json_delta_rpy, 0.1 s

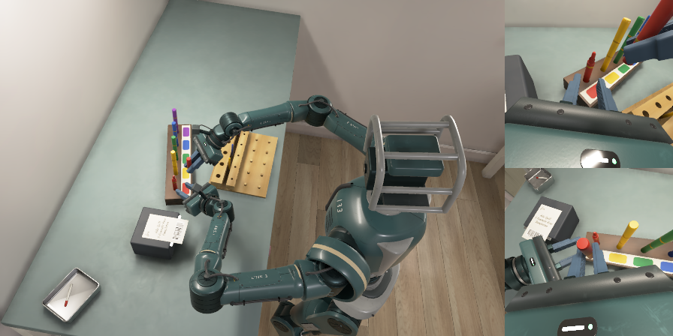R 611 129 160, 33 63 -71, 88 -47 0, 14. L 602 175 91, 92 -13 -37, -14 -99 0, 30. Base. Camera 42 701 1219, 30 -53 -80, -81 -58 7

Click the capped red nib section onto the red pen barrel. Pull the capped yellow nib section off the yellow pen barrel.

{"right": {"position": {"x": 2.0, "y": 2.5, "z": -1.1}, "grip": 0.00}}
